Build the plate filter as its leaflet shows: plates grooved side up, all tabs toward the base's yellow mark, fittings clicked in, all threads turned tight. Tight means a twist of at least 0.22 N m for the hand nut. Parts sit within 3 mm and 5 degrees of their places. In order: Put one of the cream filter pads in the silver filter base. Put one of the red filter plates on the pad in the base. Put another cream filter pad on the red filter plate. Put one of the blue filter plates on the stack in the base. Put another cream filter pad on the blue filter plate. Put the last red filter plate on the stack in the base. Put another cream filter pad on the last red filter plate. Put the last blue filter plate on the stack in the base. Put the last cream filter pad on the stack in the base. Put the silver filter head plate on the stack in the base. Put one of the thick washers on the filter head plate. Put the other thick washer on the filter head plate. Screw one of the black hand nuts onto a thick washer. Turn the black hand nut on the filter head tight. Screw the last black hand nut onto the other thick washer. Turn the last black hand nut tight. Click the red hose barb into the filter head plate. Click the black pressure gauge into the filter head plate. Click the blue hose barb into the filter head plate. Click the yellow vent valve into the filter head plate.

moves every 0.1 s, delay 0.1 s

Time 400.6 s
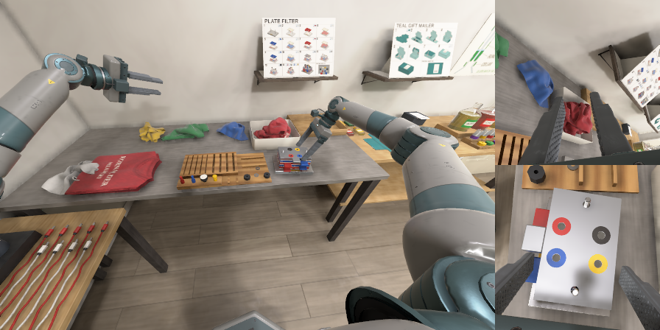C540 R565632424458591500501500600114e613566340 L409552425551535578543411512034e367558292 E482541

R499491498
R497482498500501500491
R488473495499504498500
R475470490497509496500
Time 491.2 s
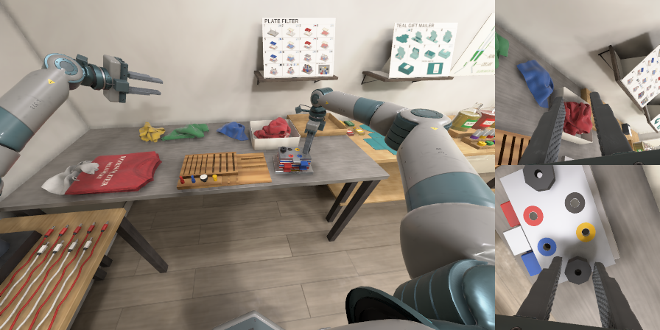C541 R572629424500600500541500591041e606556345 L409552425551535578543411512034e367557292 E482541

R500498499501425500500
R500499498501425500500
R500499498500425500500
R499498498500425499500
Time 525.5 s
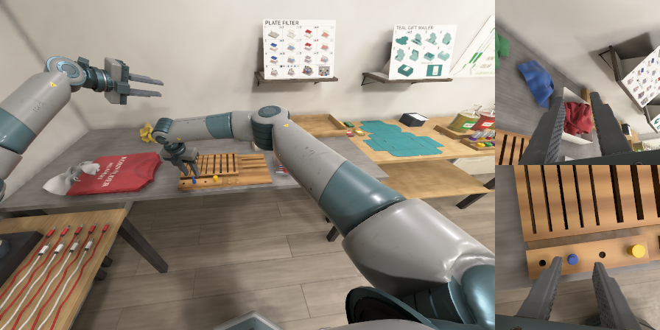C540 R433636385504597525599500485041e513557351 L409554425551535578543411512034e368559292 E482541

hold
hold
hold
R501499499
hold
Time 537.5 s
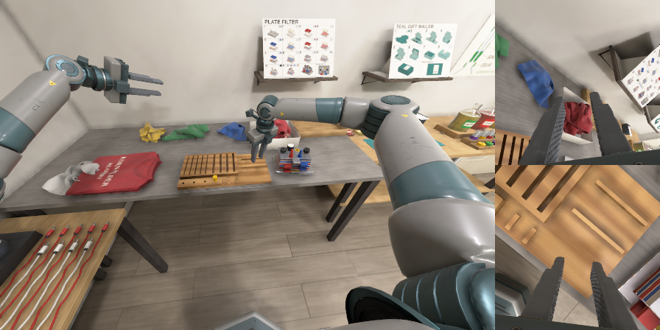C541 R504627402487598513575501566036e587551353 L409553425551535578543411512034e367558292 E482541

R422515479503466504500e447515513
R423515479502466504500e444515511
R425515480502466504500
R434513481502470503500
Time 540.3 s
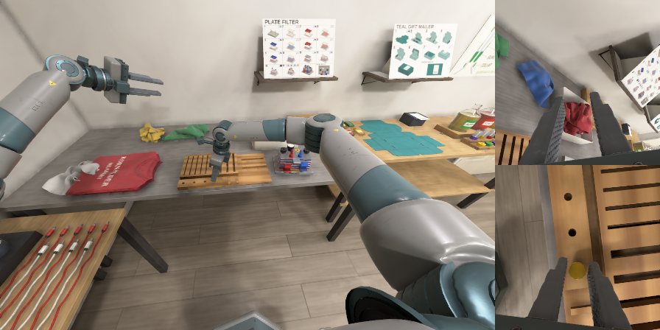C541 R457646390474596504514499599028e553565359 L409553425551535578543411512034e367559292 E482541

hold
hold
hold
R501498499
R501495499
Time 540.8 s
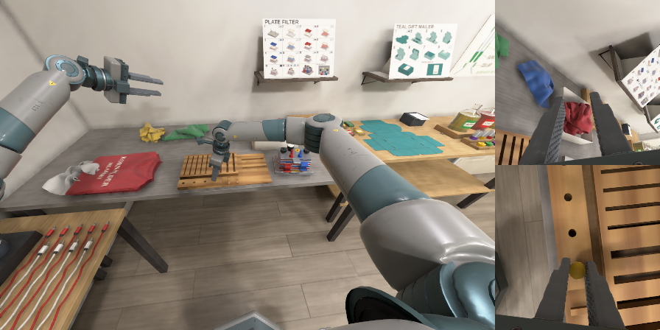C541 R456646390474596504514500599020e553565359 L409553425551535578543411512034e367558292 E482541

R501490499
R501485499
R502482500
R509483503
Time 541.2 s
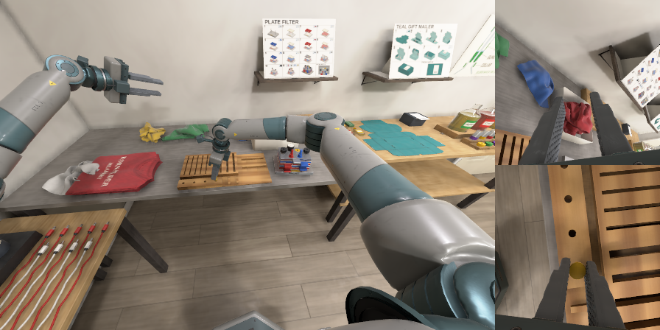C541 R457643390474596504514499599020e554564359 L409553425551535578543411512034e367558292 E482541

R520485506500501500500
R538485513
R554482519499502500500
R566480523499502500500e548489495
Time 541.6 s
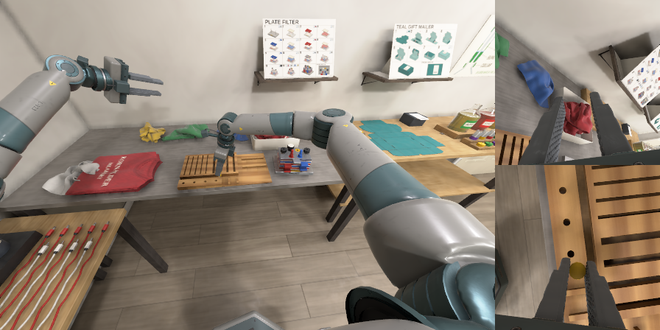C541 R464638393474596505515499599020e559561359 L409553425552535578543411512034e368559292 E482541

R571478525499503500500
R573478525
R573478525500502499500
R572478526500502499500
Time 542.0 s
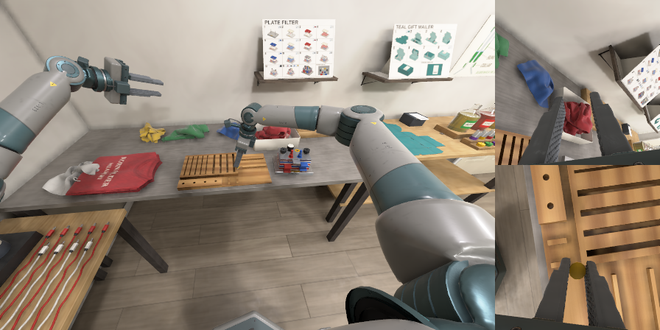C541 R486632402474596505518500598020e575558357 L409554425551535578543411512034e367559292 E482541

R572478526500503500500
R572477526500503500500
R573477526
R573477525500502499500
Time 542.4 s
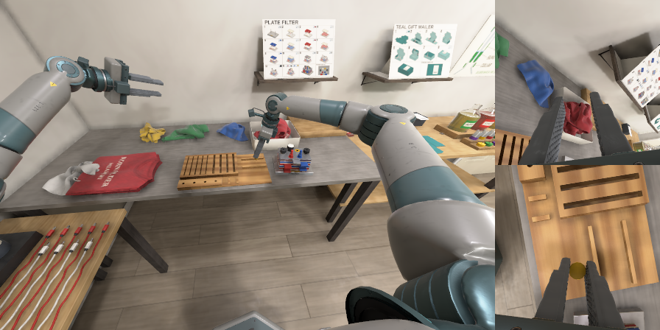C541 R509625411474596505520500598020e590556352 L409554425551535578543411512034e367559292 E482541

R572478525500502499500e526492487
R572478525500503499500e522490488
R572478525
R572477526501503500500
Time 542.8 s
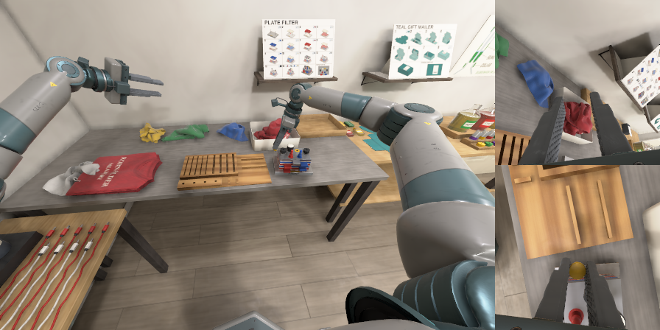C541 R533619420474596506523500597020e601553348 L409554425551535578543411512034e367559292 E482541

R570479525
R564489522501503500500
R553501518
R536519512500502499500
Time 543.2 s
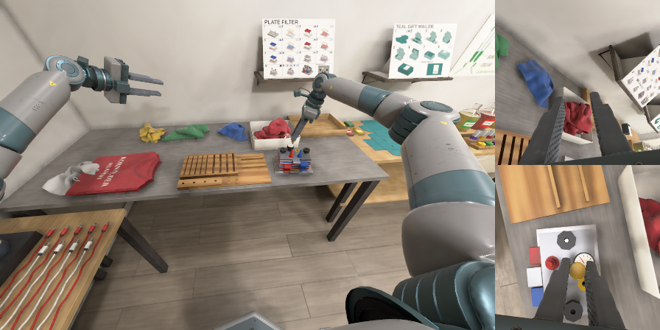C541 R555613428474596507525500597020e606551345 L409553425551535578543411512034e367559292 E482541

R520531506
R507531502
R502522500501501499500
R500511498
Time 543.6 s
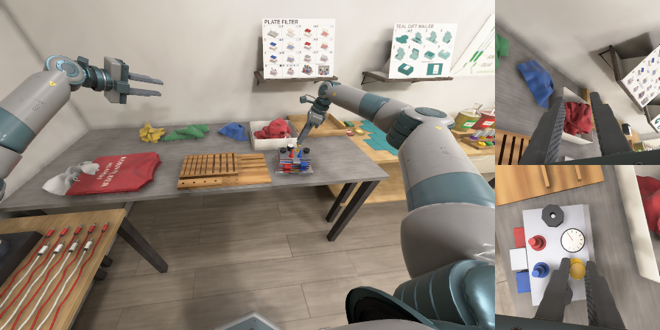C541 R562622431475596507526500596020e606555345 L409553425551535578543411512034e367559292 E482541

hold
hold
hold
R499499499
hold
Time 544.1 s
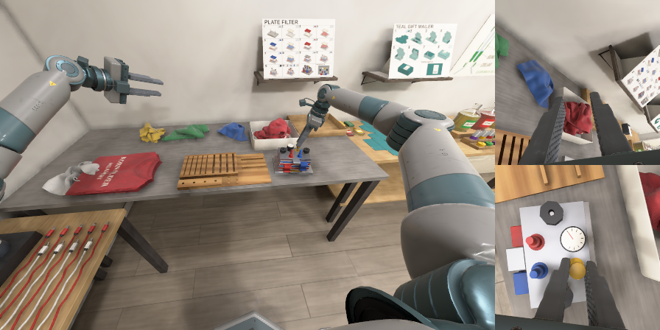C541 R562624431475597508527499596020e607556344 L409553425551535578543411512034e367559292 E482541

R499500498
R498501498
R498502498499500501500
R498503498
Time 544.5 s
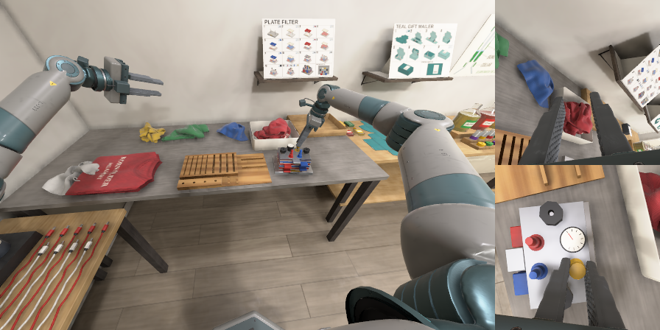C541 R562624431475597508527500596020e607556344 L409553425551535578543411512034e367559292 E482541

R499504498
R499505498
R499505499
R500504499
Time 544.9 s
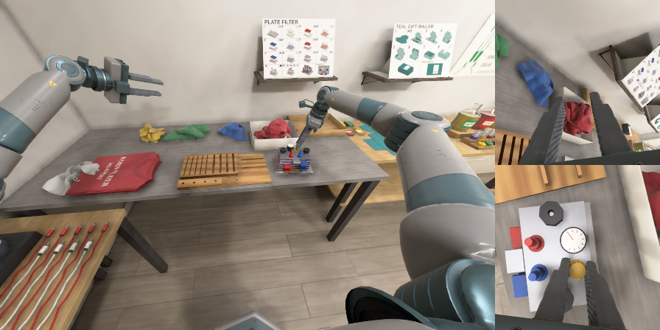C541 R562626431474596506527501596020e606557345 L409553425551535578543411512034e367559292 E482541

R499502499
hold
hold
hold
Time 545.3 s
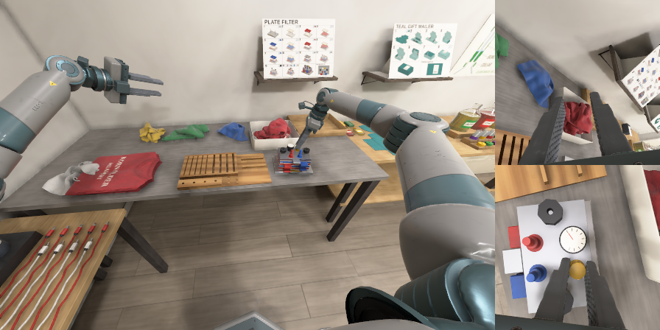C541 R562627431474596506527501596020e606558345 L409553425551535578543411512034e367559292 E482541

hold
hold
R498498498
hold
R497498498
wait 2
R498500498
R498502498
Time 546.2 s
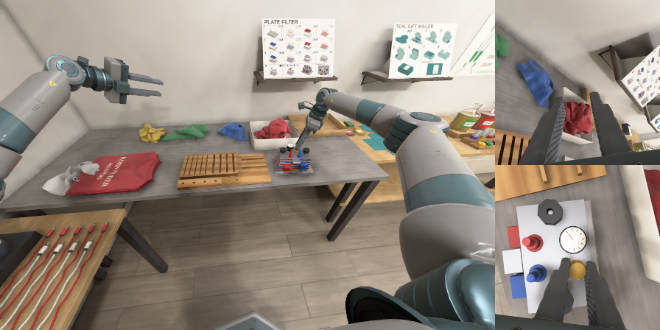C541 R561627431475596507527500596020e606558345 L409553425551535578543411512034e367559292 E482541

R498506498
R498509498
R498509498
R498511498
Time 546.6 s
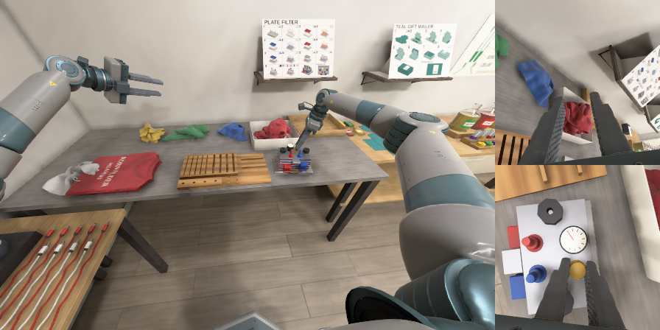C540 R561628431474596507527500596020e606559345 L409553425551535578543411512034e367559292 E482541

R498512498
R498511498
R498507498
R498502498
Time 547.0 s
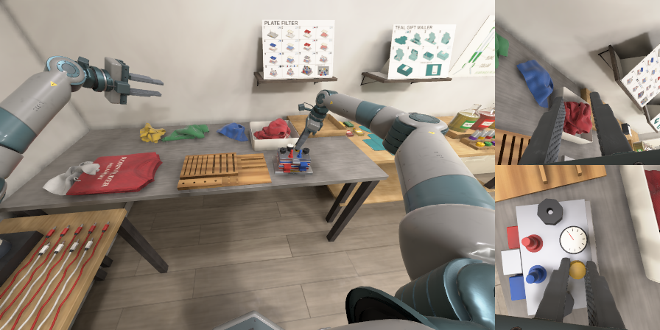C540 R562629432474596508527500596020e606559346 L409553425551535578543411512034e367559293 E482541

R498497498
R498494498
R498493498
hold
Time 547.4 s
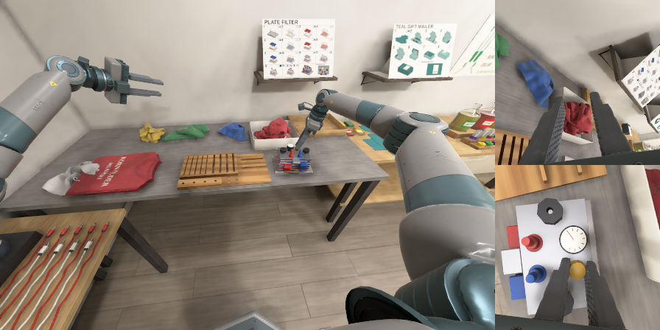C541 R561628431474596507527500596020e606559345 L409553425551535578543411512034e367559292 E482541

hold
R497493498500500500516
hold
R498494498
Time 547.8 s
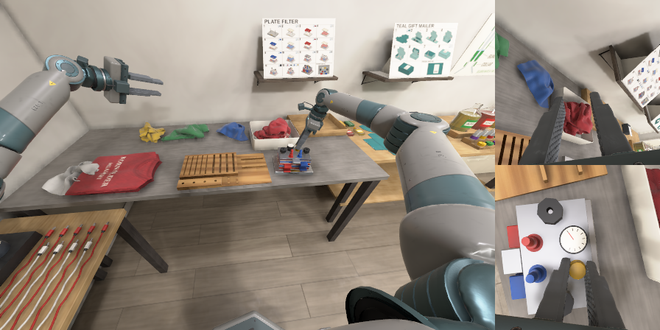C541 R561628431475596507527500596028e606558344 L408553425551535578544411512034e367558291 E482541

hold
R501499499
R502494499
R506486499
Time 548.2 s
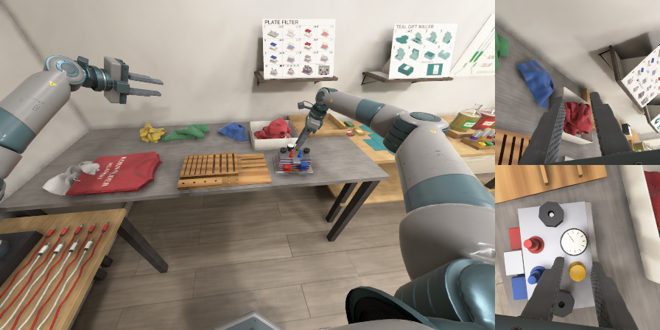C541 R561627431475597506527501596036e606558345 L409553425551535578543411512034e367559292 E482541

R517475500
R531468502
R546464503
R556464504
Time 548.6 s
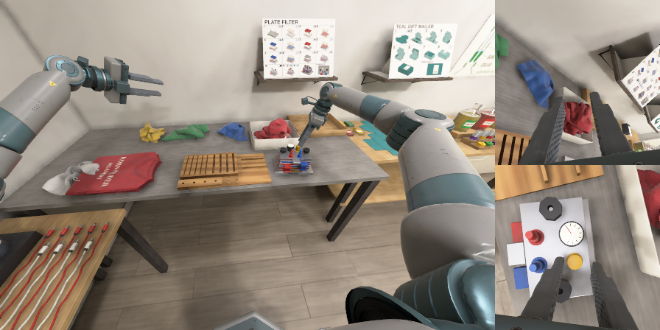C541 R566621431475596507527501596036e607556344 L409553425551535578543411512034e367559292 E482541

R560465504
R558467504
R547472503
R533479502
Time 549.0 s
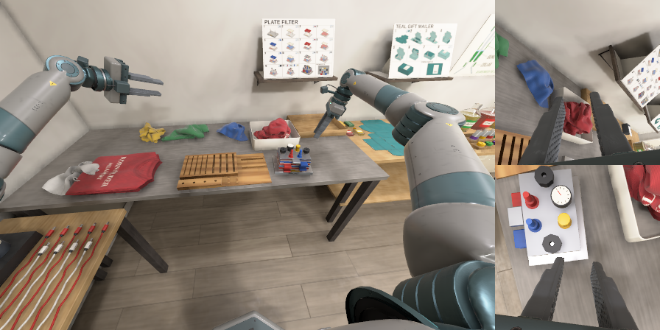C541 R584610434474596506527501596036e607551344 L409553425551535578543411512034e367559292 E482541

R519488500
hold
hold
R500498498501500500500
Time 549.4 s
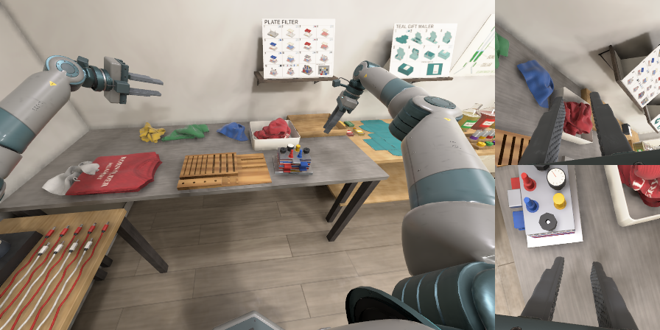C541 R593605435474596506527501596036e605548345 L409553425551535578543411512034e367559292 E482541

hold
hold
hold
hold
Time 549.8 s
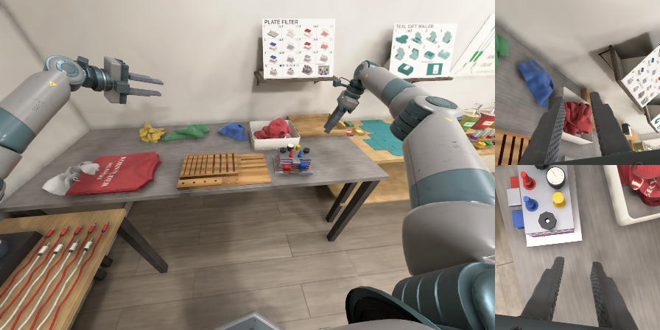C541 R593605435474596507527500596036e605548345 L409553425551535578543411512034e367559292 E482541

hold
hold
hold
hold
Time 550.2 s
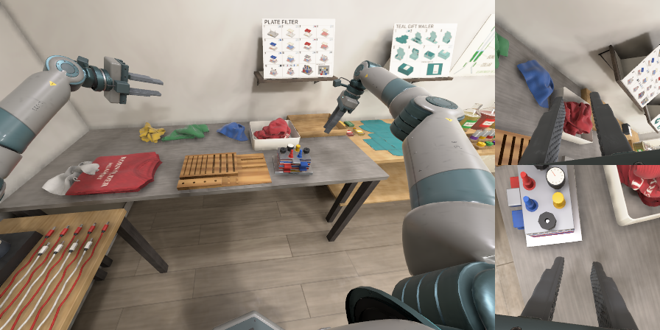C541 R593605435474596507527500596036e605548345 L409553425551535578543411512034e367559292 E482541

hold
hold
hold
hold
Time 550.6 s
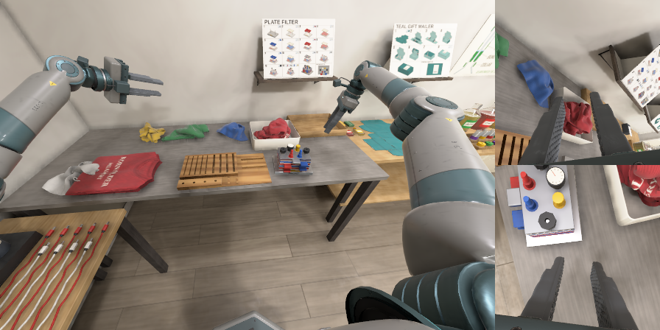C541 R594605435474596507527500596036e606548345 L409553425551535578543411512034e367559292 E482541

done
